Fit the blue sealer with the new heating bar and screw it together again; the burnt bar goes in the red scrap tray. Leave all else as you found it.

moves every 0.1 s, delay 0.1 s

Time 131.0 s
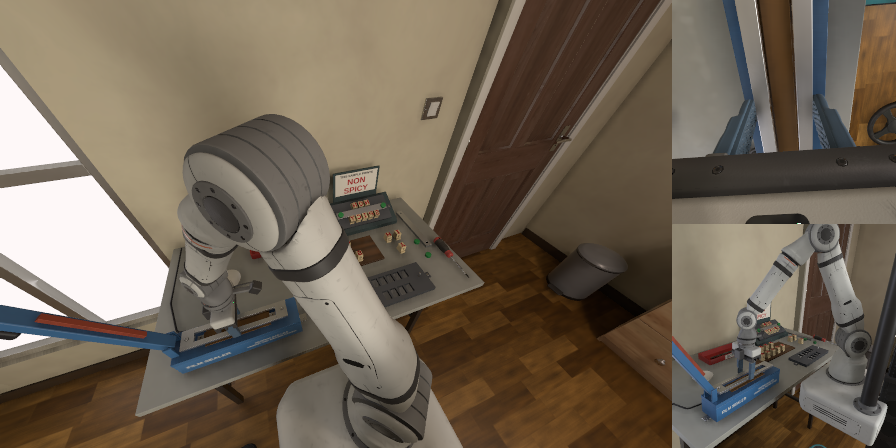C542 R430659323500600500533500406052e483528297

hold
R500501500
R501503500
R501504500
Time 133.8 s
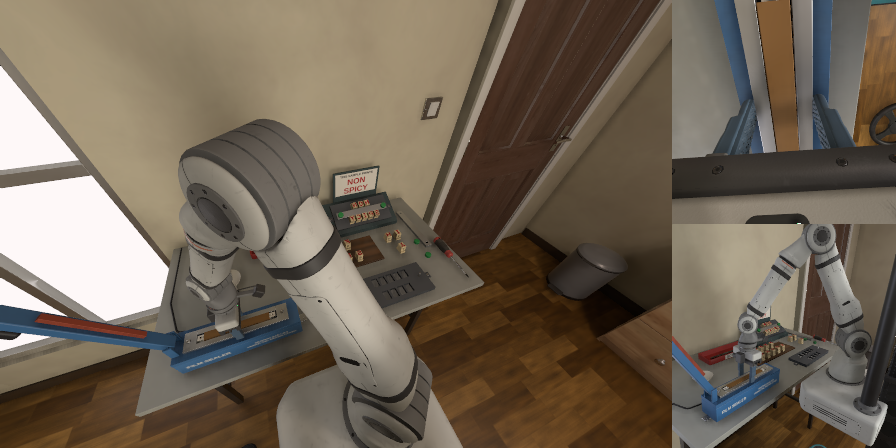C542 R432664323500600500533500405052e481530298

hold
R500500500500501500515
hold
R500500500500500500500
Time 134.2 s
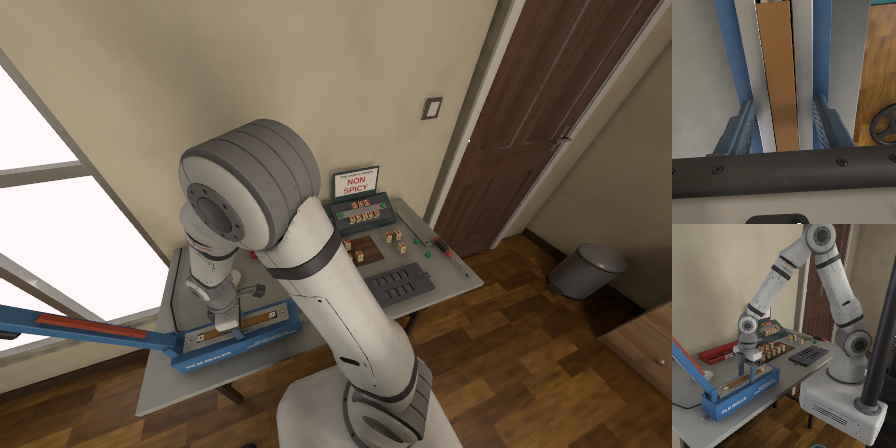C542 R432664323500600500532500405060e481530298

hold
R500493500
R500479500
R508467503500498500478
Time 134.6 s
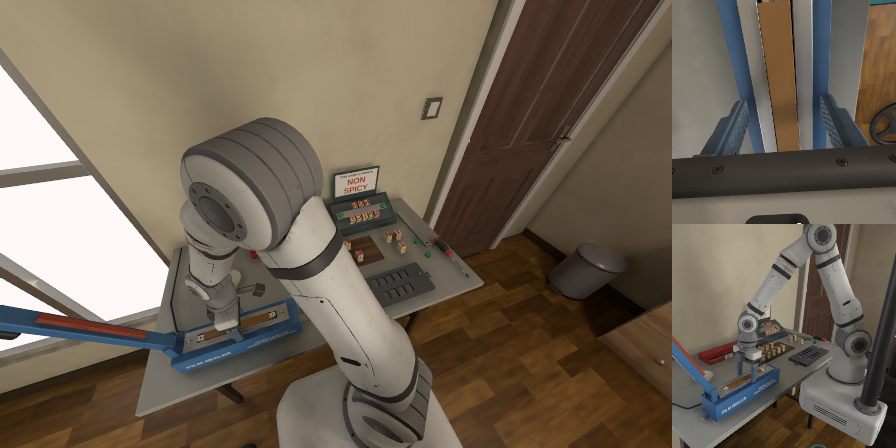C542 R432660323500600500532500405067e484528297

R522461510499495501500
R538467518499491503500
R550482524499488504500
R556495527498486503500
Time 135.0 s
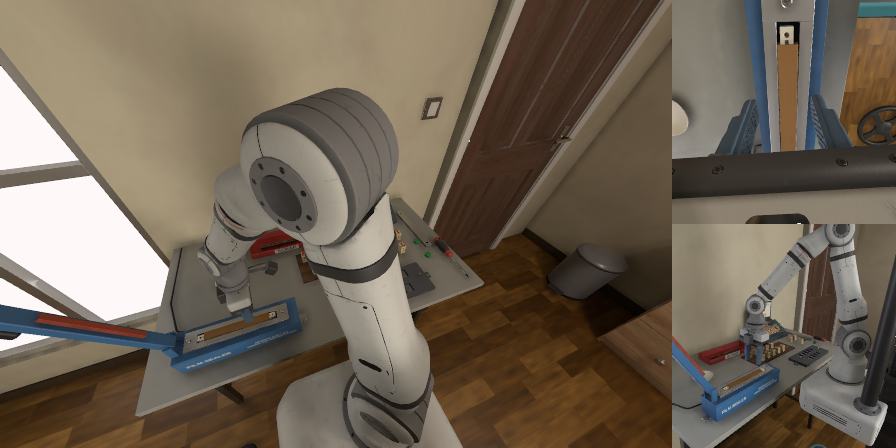C542 R446647330496600498544500410045e501522293

R558501528498485503500
R559501528498485503500
R560500527498486503500
R560500528498486502500
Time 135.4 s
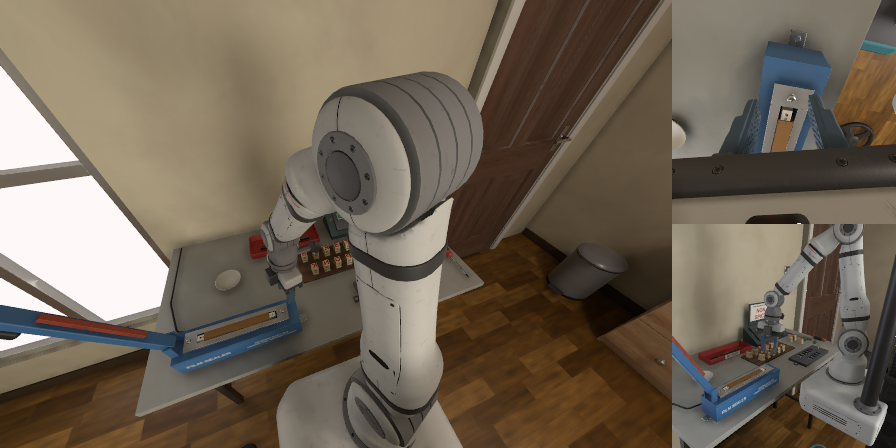C542 R471647341491599493562500421045e512520293

R560501528498485502500
R560501528497485502500
R559501528497486502500
R559501529497485501500
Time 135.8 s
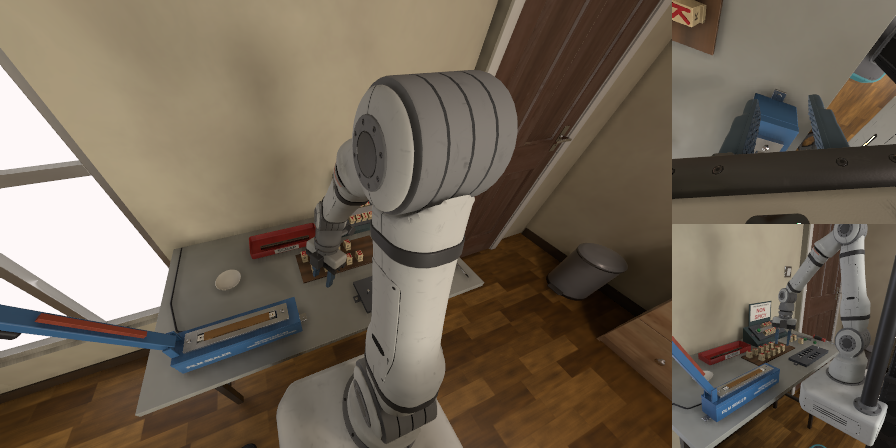C542 R496647352488598487577501436045e518520299

R559501529497485501500
R559501530496485501500
R559501530496485501500
R559501531496485501500
